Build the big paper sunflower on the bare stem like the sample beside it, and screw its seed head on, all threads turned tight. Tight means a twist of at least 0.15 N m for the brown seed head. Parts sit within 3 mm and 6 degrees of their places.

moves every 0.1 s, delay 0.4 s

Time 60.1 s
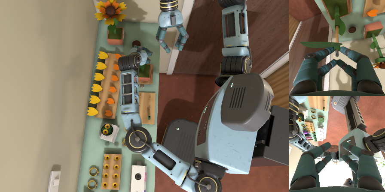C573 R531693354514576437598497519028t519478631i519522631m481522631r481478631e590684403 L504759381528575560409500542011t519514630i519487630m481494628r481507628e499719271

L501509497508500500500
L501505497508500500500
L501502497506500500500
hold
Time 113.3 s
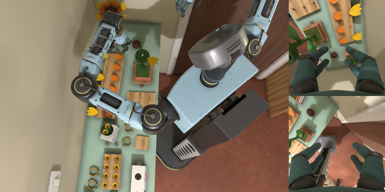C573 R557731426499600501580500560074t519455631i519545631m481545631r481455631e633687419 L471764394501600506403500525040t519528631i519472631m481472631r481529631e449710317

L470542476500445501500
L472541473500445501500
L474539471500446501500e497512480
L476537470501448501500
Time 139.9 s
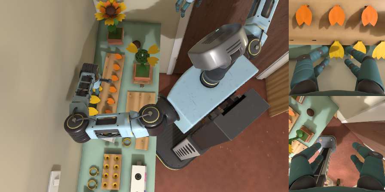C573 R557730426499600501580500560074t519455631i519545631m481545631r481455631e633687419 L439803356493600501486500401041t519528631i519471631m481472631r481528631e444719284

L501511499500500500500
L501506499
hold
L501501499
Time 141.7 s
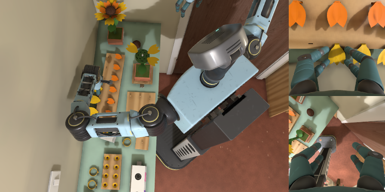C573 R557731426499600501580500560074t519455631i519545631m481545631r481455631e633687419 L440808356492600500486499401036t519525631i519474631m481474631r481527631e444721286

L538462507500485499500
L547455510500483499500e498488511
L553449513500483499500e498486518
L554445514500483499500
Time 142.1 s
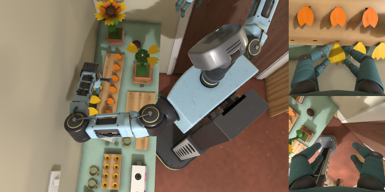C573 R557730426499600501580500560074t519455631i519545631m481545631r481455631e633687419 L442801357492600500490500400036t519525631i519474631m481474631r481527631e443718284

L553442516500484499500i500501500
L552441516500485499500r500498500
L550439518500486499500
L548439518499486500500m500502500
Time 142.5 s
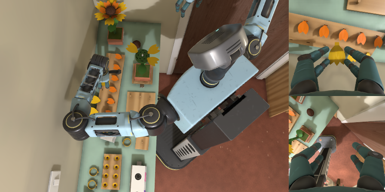C573 R557730426499600501580500560074t519455631i519545631m481545631r481455631e633687419 L457786360493600499509500400036t519525631i519474631m481474631r481527631e443714288

L544442517499487499500r500497500e508476541
L540447516499487499500
L533455514500490499500r500497501
L527465511500493499500m500503500
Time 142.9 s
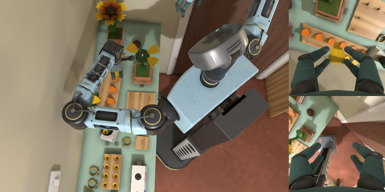C573 R557731426499600501580500560074t519455631i519545631m481545631r481455631e633687419 L474766365493600499526500403035t519525631i519475631m481474631r481526631e444709299

L519478508500496500500r500497500
L513489505
L506499503
L503505500r500497499
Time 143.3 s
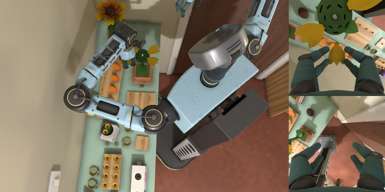C573 R557731426499600501580500560074t519455631i519545631m481545631r481455631e633687419 L486749371494600497539500408035t519525631i519475631m481474631r481526632e447702310

L501507499501500499500m500503499
hold
hold
L500500499500500500500m500503499r500497499
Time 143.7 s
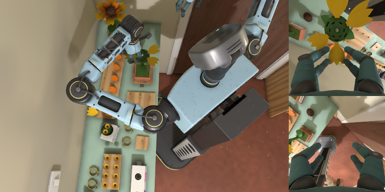C573 R557731426499600501580500560074t519455631i519545631m481545631r481455631e633687419 L490746373494600497541499409035t519525631i519475631m481474632r481525632e448701314

hold
hold
Lr500497499
hold
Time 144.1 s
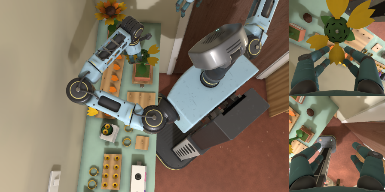C573 R557731426499600501580500560074t519455631i519545631m481545631r481455631e633687419 L491747373495600497541500409035t519525631i519475631m481475631r481525632e448701313

hold
Lm500499500r500501500
hold
hold
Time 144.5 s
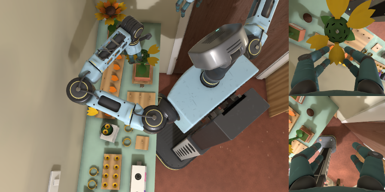C573 R557731426499600501580500560074t519455631i519545631m481545631r481455631e633687419 L491747373495600497542499409035t519525631i519475631m481476631r481524631e448701314

hold
hold
L497507494499500500500t500495500i500504501m500504501r500496501
L493515489498501501500
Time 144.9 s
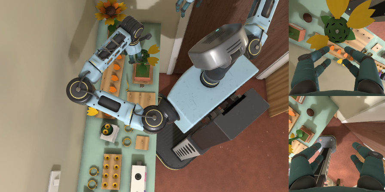C573 R557731426499600501580500560074t519455631i519545631m481545631r481455631e633687419 L491747373495600497541500409035t519525631i519475631m481476631r481524631e448701314

L486525481494502502500t500495500i500504500m500504500r500495500
L480532475491505503500t500496500i500505500m500505500r500496500
L477537471489516505500t500498499i500504499m500503499r500496499
L477540469488529506500t500498500i500503500m500503500r500498500
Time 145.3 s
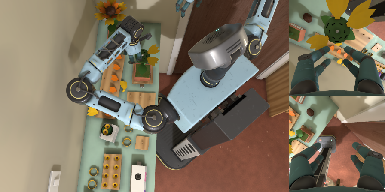C573 R557731426499600501580500560074t519455631i519545631m481545631r481455631e633687419 L490748372494600496541499409031t519523631i519476631m481477631r481523631e447702313

L481541470488542508500i500502499m500502499r500497499e498510491
L485542472489551509500t500501500i500501500m500499500r500499500e499508493
L490542475490556510500t500499500m500500501r500501500
L495544478492558511500r500501500
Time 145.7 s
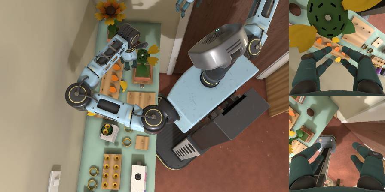C573 R557731426499600501580500560074t519455631i519545631m481545631r481455631e633687419 L484759365490599488532492406021t519518631i519481631m481482631r481518631e446707308

L500544482494559512500t500499500m500501500
L504545486496559513500e501510501
L507544490498558513500
L509543494500557512500
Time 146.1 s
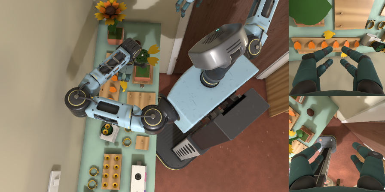C573 R557731426499600501580500560074t519455631i519545631m481545631r481455631e633687419 L478773356471595487478480405020t519518631i519482631m481482631r481517631e445710305

L510539498502553509500
L509535500503548506500e498512484
L506530503502538503500e498516478
L503527504502528502500e498517478
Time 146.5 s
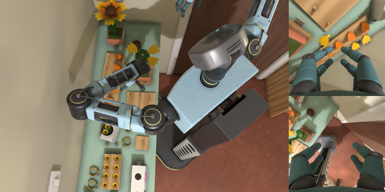C573 R557730426499600501580500560074t519455631i519545631m481545631r481455631e633687419 L478788352455589508427469439019t519517631i519482631m481483631r481518631e445714305

L499521505501517501500e500516483
L497516505e501514488
L497509504e501510492
L498504502e501508493
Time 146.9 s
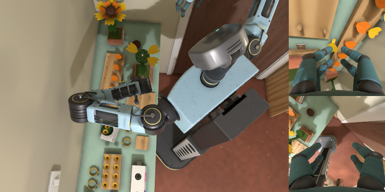C573 R557730426499600501580500560074t519455631i519545631m481545631r481455631e633687419 L481800353460586533408464483019t519517631i519482631m481483631r481518631e445719300

hold
hold
hold
hold
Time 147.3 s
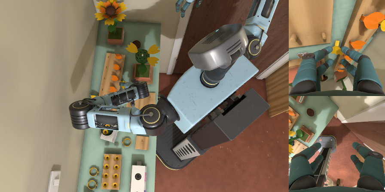C573 R557730426499600501580500560074t519455631i519545631m481545631r481455631e633687419 L480805355463585538407463493019t519517631i519482631m481483631r481518631e445722297

hold
L498504502
L496508505500499499500
L495511506
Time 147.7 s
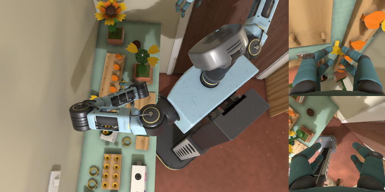C573 R557731426499600501580500560074t519455631i519545631m481545631r481455631e633687419 L480805355463585538407463493019t519517631i519482631m481483631r481518631e445723296

L495512505
L496511503
L495510502
L497508501
L497506500
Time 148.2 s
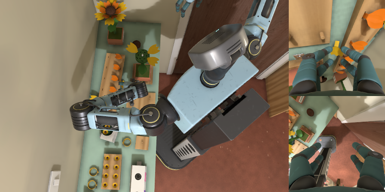C573 R557731426499600501580500560074t519455631i519545631m481545631r481455631e633687419 L479808357464585537407464492019t519517631i519482631m481483631r481518631e445724297

hold
hold
hold
hold
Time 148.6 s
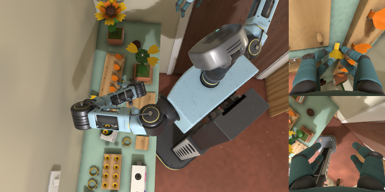C573 R557731426499600501580500560074t519455631i519545631m481545631r481455631e633687419 L477811358464585537407464492019t519517631i519482631m481483631r481518631e446725297

hold
hold
Li500499501
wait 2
Lt500495500i500504500m500504500r500496500
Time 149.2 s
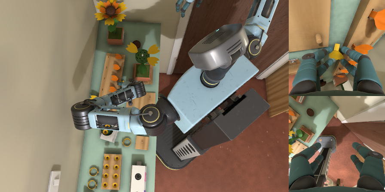C573 R557731426499600501580500560074t519455631i519545631m481545631r481455631e633687419 L477812358464586537407464492018t519517631i519483631m481483631r481518631e446725297

hold
Lt500495500i500504500m500504500r500496500
Lt500499500i500502500m500501500
Lt500498499i500504499m500503499r500497499
hold
Lt500497499i500504499m500504499r500497499
hold
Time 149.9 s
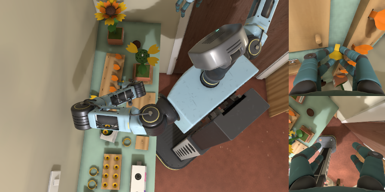C573 R557731426499600501580500560074t519455631i519545631m481545631r481455631e633687419 L477812358464585537407464492011t519513631i519486631m481487631r481514631e446725297

hold
hold
L500497499
L501491499
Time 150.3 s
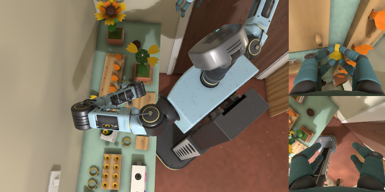C573 R557731426499600501580500560074t519455631i519545631m481545631r481455631e633687419 L477812358464585537407464492009t519512631i519487631m481490630r481511630e446725297

L501486499
L501482499
L500483500501498499500
L500487501501493497500
L500492502501486494500
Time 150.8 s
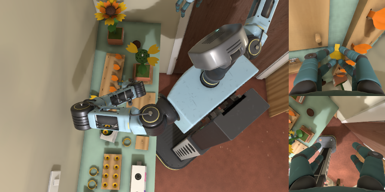C573 R557731426499600501580500560074t519455631i519545631m481545631r481455631e633687419 L477810358464585537407464492009t519512631i519487631m481491630r481510630e445724297

L500496502502477491500
L501499500504467487500e502506503
L502501496507458484500
L502501490510452483500
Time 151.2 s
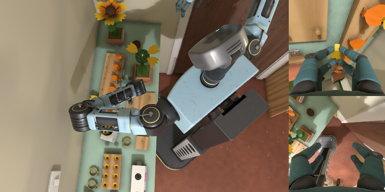C573 R557730426499600501580500560074t519455631i519545631m481545631r481455631e633687419 L477805358464586535407467486009t519512631i519487631m481491630r481510630e445723296

L503500482512449483500i500505499r500499500
L502498476514449485500
L503496472516451487500e502507471
L502496471516456491500e502504471
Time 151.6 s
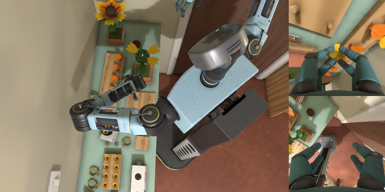C573 R557731426499600501580500560074t519455631i519545631m481545631r481455631e633687419 L478805357466590526418484446009t519512631i519487631m481491630r481510630e445725295

L502496473515462493500
L502498477513471496500
L502500480510480497500t500498500m500501500r500499500
L501503485507488498500t500502501i500499501m500497501r500502501
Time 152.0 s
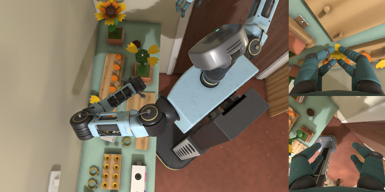C573 R557731426499600501580500560074t519455631i519545631m481545631r481455631e633687419 L478805349467592522459507409008t519512631i519488631m481491630r481510630e446728286

L501503491t500501501i500498501m500498501
hold
Lr500501501
hold
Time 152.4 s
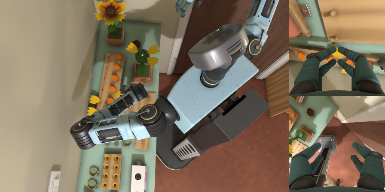C573 R557731426499600501580500560074t519455631i519545631m481545631r481455631e633687419 L479804342465591524486521403003t519510630i519491630m481491630r481510630e447729278

L501500501500499499500t500506500i500493500m500494500r500506500
L502501508498498497500
L502502515495495493500r500505500
L501502521490490486500
L501501523487484479500t500501500
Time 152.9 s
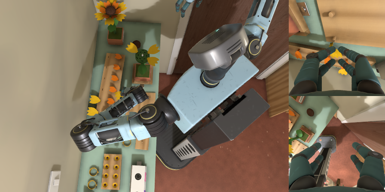C573 R557731426499600501580500560074t519455631i519545631m481545631r481455631e633687419 L479805341465590525488522403008t519512631i519488631m481488631r481512631e447729277

L502499521485481473500
L504498516486480471500
L506498509489482473500
L506501503492485478500
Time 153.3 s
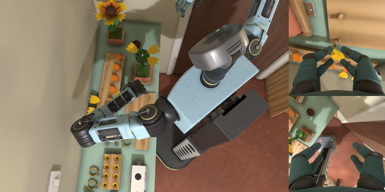C573 R557730426499600501580500560074t519455631i519545631m481545631r481455631e633687419 L479806347475596513500513401018t519517631i519483631m481483631r481517631e446730284

L505505500496490486500
L503508498498494493500
L502507498
hold
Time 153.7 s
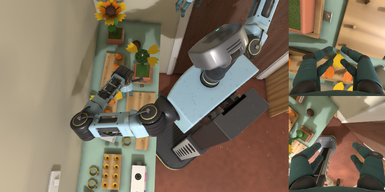C573 R557731426499600501580500560074t519455631i519545631m481545631r481455631e633687419 L481806351504600496523495403018t519517631i519483631m481483631r481517631e446729287

L501502499
hold
hold
hold
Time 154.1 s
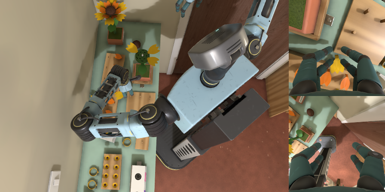C573 R557730426499600501580500560074t519455631i519545631m481545631r481455631e633687419 L482808351511599494527492404018t519517631i519483631m481483631r481517631e447730287

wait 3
L501503499
L501507499
L501511499
L500511499500499499500
L500509499
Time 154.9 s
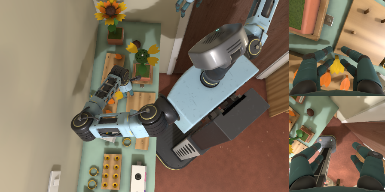C573 R557731426499600501580500560074t519455631i519545631m481545631r481455631e633687419 L482809351511599495527492404018t519517631i519483631m481483631r481517631e447730287

L501507499
hold
hold
hold
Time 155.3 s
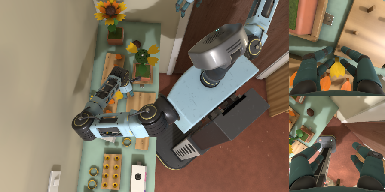C573 R557731426499600501580500560074t519455631i519545631m481545631r481455631e633687419 L482812351511599494528491404018t519517631i519483631m481483631r481517631e447732288

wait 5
Lr500501501
hold
hold
L499501499
hold
L499501498
hold
hold
hold
hold
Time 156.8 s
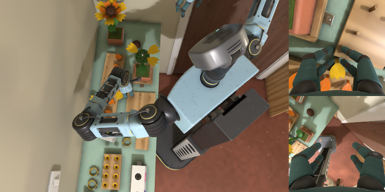C573 R557731426499600501580500560074t519455631i519545631m481545631r481455631e633687419 L482813351512599494528491404018t519517631i519483631m481483631r481517631e447732288

hold
Lr500502501
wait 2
L500500499
L500499499
hold
L499499499r500502501
L499499499
hold
L500501499r500501500
L500503499r500499499
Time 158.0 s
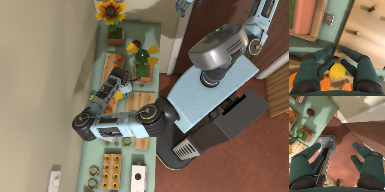C573 R557731426499600501580500560074t519455631i519545631m481545631r481455631e633687419 L482813350512599494528491404018t519517631i519483631m481483631r481518632e447732287

hold
hold
hold
Lr500499500
hold
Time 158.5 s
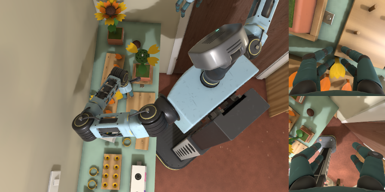C573 R557730426499600501580500560074t519455631i519545631m481545631r481455631e633687419 L482813350512599494528491404018t519517631i519483631m481483631r481518631e447732287

Lr500498500
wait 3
L501500499t500495500i500505500m500504500r500495500
L501499499r500496500
Lt500495500i500505500r500495500
Li500503500m500503500r500495500
Lm500501500r500498500
Lt500498499i500503499m500503499r500496499
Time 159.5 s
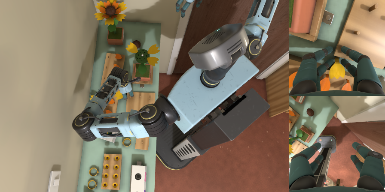C573 R557731426499600501580500560074t519455631i519545631m481545631r481455631e633687419 L482813350511599494528491404014t519515631i519485631m481485631r481517631e447732287

L499500499t500498499i500503499
L497500499t500498499i500503499
hold
Lr500497499
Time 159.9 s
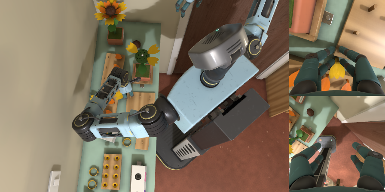C573 R557730426499600501580500560074t519455631i519545631m481545631r481455631e633687419 L482813350512599494528491404006t519511631i519489631m481488631r481515631e447732287

L500500499
L501501499
L501502499
L501503499
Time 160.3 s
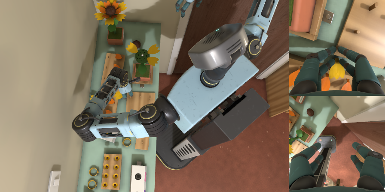C573 R557731426499600501580500560074t519455631i519545631m481545631r481455631e633687419 L481813350512599494528491404002t519509630i519491630m481488630r481514631e447732287

hold
hold
hold
L500498499501500497500
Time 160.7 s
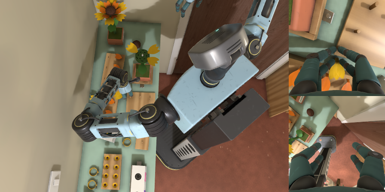C573 R557730426499600501580500560074t519455631i519545631m481545631r481455631e633687419 L481813350512599494528491404002t519509630i519491630m481488630r481514631e447732287

L500495499502500494500
L500492499503500491500
L500490499503500490500
L500490499504500489500
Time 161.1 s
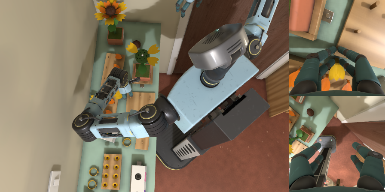C573 R557731426499600501580500560074t519455631i519545631m481545631r481455631e633687419 L481813350512599494528491404002t519509630i519491630m481488630r481514631e447732287

L500491498503500490500
L501493495502504493500e498493493
L503496490501508496500
L505498487501512498500
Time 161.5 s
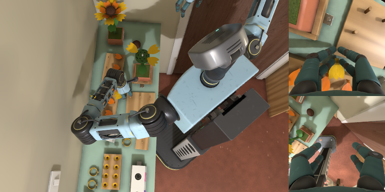C573 R557730426499600501580500560074t519455631i519545631m481545631r481455631e633687419 L481811350523597498527491404002t519509630i519491630m481488630r481514631e447730283

L507500484500515499500
L507500483500516500500
L507501482500517500500
L508501482500516500500
